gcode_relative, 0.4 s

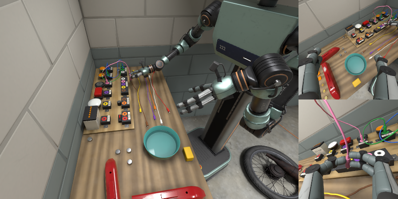R 488 -464 100, 97 -11 -20, -19 -90 -40, 4, tips 0 -12 128, 12 9 130, -12 10 130. L 498 115 365, 56 -56 -61, -79 -57 -22, 126, tips 0 75 145, 12 -74 147, -12 -74 147. Base. Camera 811 386 710, -37 -64 -67, -88 48 2

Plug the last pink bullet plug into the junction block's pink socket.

T1 G91 G1 X21.9 Y-41.0 Z-5.9 A-20.9 B1.8 C-6.7 S0.0
